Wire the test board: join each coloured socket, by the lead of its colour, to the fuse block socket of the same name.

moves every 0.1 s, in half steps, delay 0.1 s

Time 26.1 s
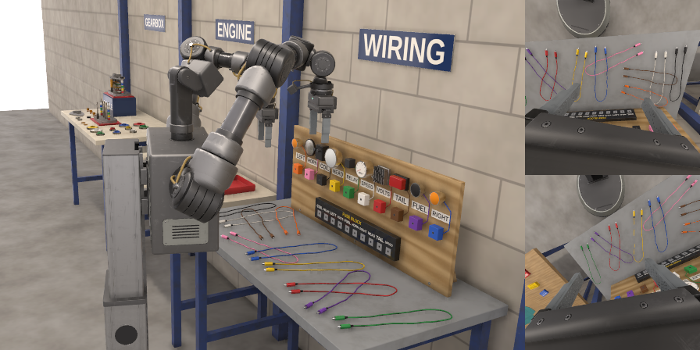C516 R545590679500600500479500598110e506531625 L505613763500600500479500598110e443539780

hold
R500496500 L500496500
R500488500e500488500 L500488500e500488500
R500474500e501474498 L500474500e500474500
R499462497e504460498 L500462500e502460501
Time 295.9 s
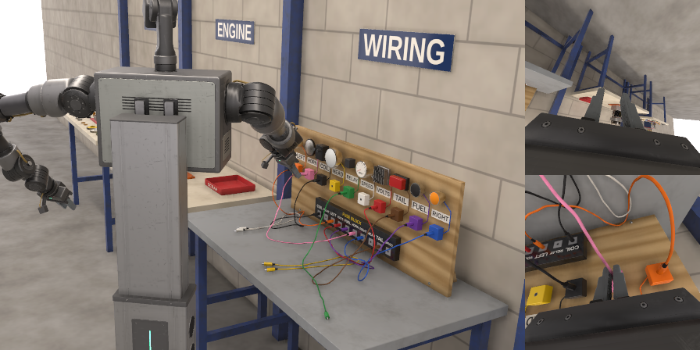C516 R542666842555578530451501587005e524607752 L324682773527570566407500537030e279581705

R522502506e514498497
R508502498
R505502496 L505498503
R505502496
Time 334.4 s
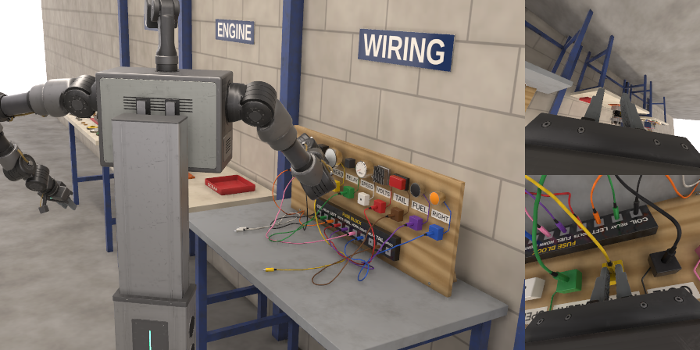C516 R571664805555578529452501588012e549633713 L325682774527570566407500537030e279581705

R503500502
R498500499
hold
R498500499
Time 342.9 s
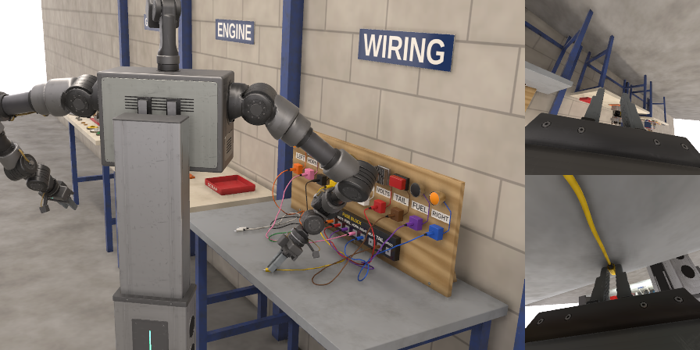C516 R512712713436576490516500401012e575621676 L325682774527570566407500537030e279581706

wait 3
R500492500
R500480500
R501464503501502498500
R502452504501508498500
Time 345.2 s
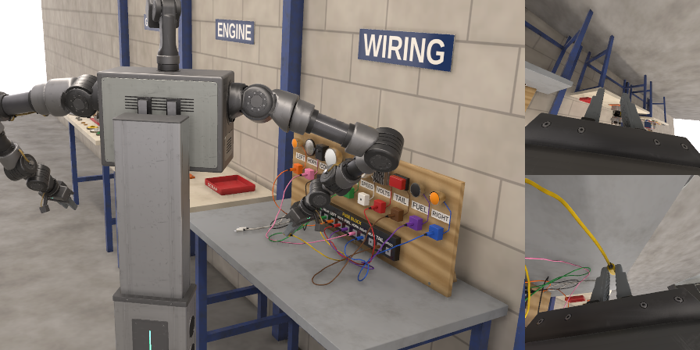C516 R527684727458581541429500429012e590592658 L325682774527570566407500537030e279581706

R534482513500542500500
R533484515500542500500
R534486513500542500500
R534486513500542500500
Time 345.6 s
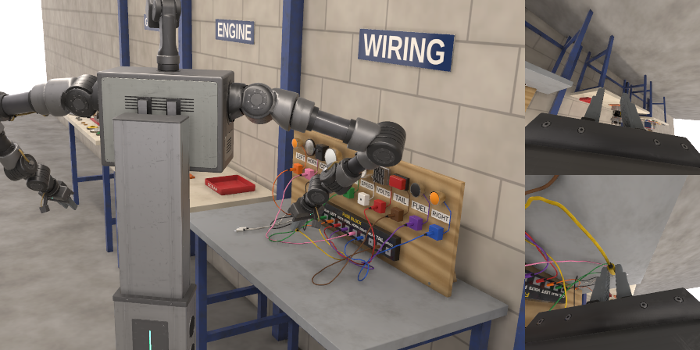C516 R534680730472581551412500452012e591587657 L325682774527570566407500537030e279581706

R536486510500542500500
R536488510500542500500
R536490510500544500500
R536492510500544500500
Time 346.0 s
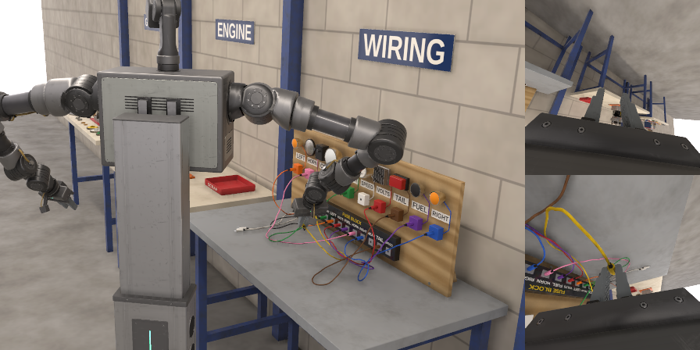C516 R541678732487581557402499479012e591586656 L325682774527570566407500537030e279581706

R535492507501542498500
R536494505501540498500
R537494504501542498500
R537496504503542499500
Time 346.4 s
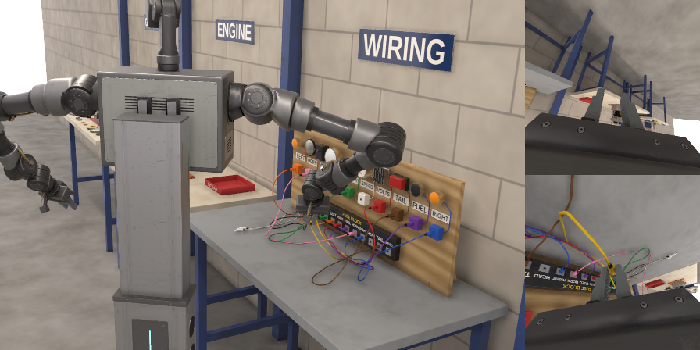C516 R548676734504581559400500508012e590588655 L325682774527570566407500537030e279581706

R537498501503542499500
R537500501501542498500
R537500501501544498500
R538500499503544499500
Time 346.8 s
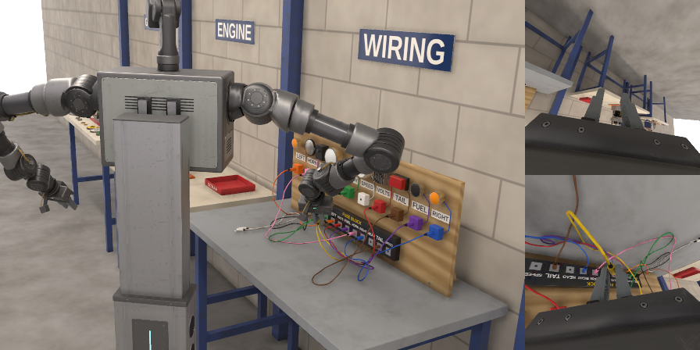C516 R555676734521580556407500536012e589592654 L325682774527570566407500537030e279581706

R536502498503542499500
R535504495503540499500
R534506494502540497500
R533508496502542497500
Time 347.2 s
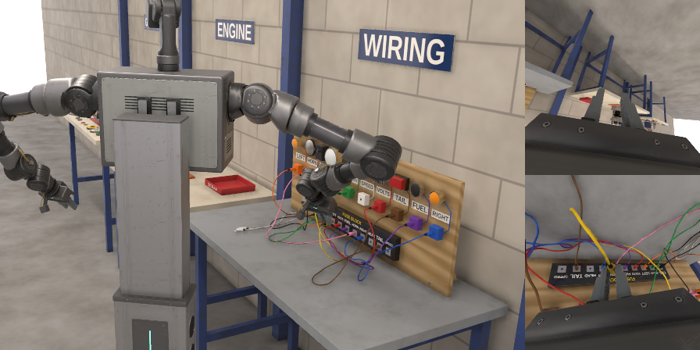C516 R562676734537579549421499561012e587598654 L325682774527570566407500537030e279581706

R531510495502542497500e459574478
R535514495501540498500e445588463
R544524496501534498500e456566481
R554532504501526498500e485530510
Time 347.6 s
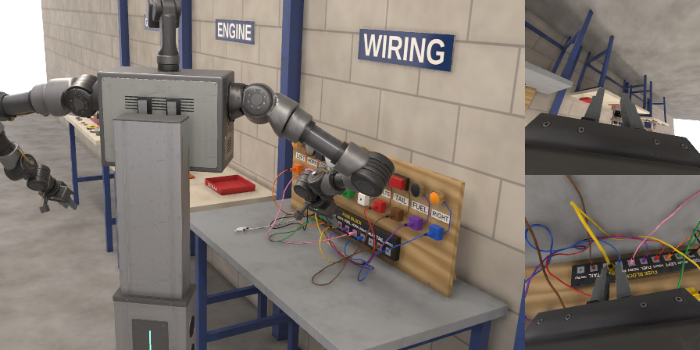C516 R568679733551578538441499581012e579611649 L325682774527571566407500537030e279581706

R564548517501516498500e507504527
R574558528e511496532
R578560537500502500500e508502537
R571558540
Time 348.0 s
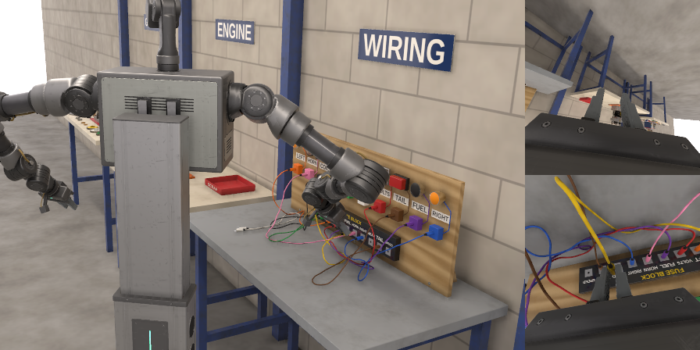C516 R580687735556577531452500588012e578614653 L325682774527571566407500537030e279581706

R556552543500500500500
R541544541
R524530533
R514518520
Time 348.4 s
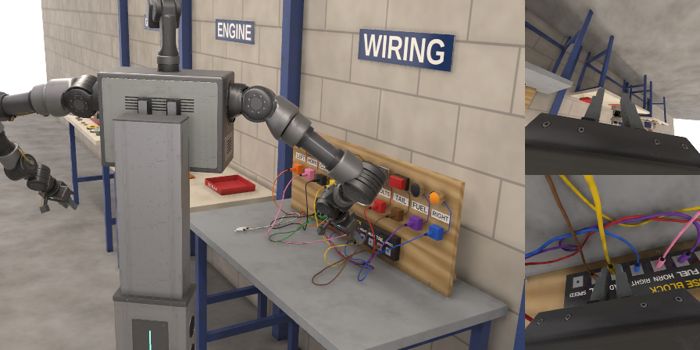C516 R593697743556577531452500588012e577618660 L325682774527571566407500537030e279581706

R506508510
hold
hold
hold
